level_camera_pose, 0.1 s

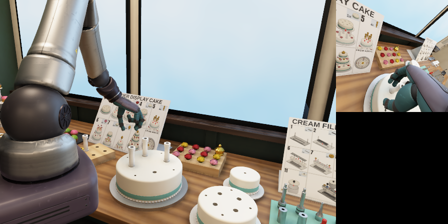R -142 341 943, 1 100 0, 96 0 29, 36, tips 15 21 125, 24 72 126, 7 72 126, -10 40 66, -21 39 60. Base. Camera 1343, 1 28 96, 100 -4 0
R464585486501600500596500529036t500500500i500500500m500500500r500500500l500500500 B500500500

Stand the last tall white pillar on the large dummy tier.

R449588493500600500596500529036
